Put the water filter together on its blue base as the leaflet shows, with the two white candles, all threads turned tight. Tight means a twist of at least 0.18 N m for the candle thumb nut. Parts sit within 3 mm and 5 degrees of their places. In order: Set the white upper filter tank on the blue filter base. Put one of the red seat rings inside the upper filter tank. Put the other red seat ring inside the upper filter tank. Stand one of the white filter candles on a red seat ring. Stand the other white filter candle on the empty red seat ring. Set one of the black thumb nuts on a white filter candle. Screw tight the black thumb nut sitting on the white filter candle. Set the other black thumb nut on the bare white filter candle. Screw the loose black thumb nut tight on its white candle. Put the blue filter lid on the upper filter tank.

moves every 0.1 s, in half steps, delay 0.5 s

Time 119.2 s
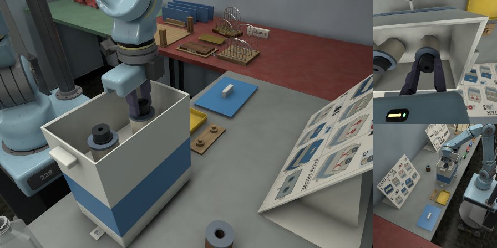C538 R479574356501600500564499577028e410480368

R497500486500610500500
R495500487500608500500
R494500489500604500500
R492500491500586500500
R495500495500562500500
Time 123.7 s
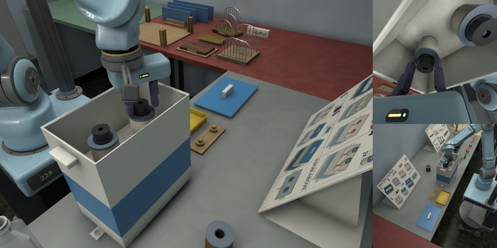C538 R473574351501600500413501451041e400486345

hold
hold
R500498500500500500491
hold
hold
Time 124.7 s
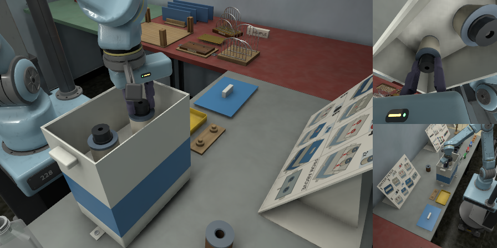C538 R474574351501600501413501451028e401486345

R500500512500604502500e511484547
R503500514500606500500e510486543
R506500511500608500500
R508500511500606502500
R510500508500606502500
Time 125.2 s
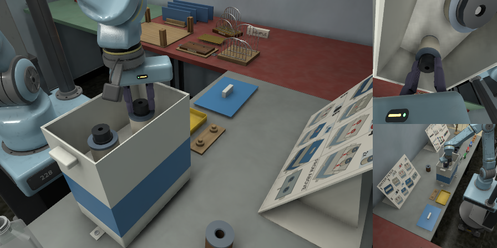C538 R474574353501600501400501500028e402483353

R511500506500604502500
R513500504500602502504
R513500502500602500500
R514500499500602500500
R513500495500602500500
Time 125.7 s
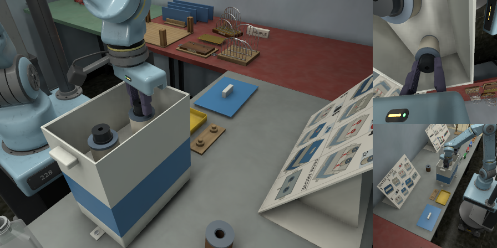C538 R475575356501600501446500584028e406480364

R513500493500602500500
R511500492500602500500
R510500490500604500500
R508500488500604500500
R506500487500606500500e506502499
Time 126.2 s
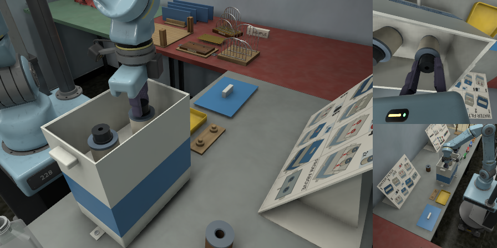C538 R479575357501600501539499592028e410480367

R501500485500608500500
R499500486500598500500
R498500490500578502500
R498500492500560500500
R497500494500546500490
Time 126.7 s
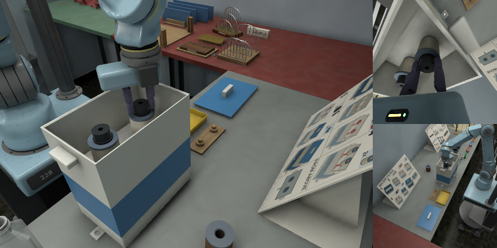C538 R481575354501600500598499518028e412480369

R497500496500536500500
R498500498500522500500
R500500498500512500500
R500500498500510500504
R500500498500510500500
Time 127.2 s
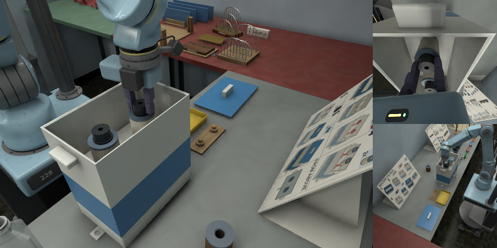C538 R480575351501600500588500453029e413480370

R500500498500512500500
R500500500500510500500
hold
hold
R502500500500502500510
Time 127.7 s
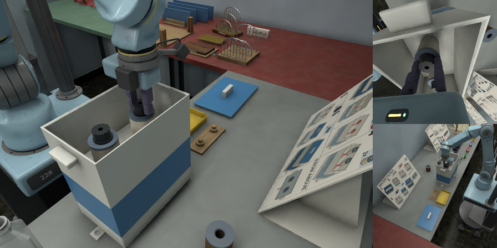C538 R480575351501600500581500441028e413480370

R502500500500502500508
hold
hold
R500498500
R502480498
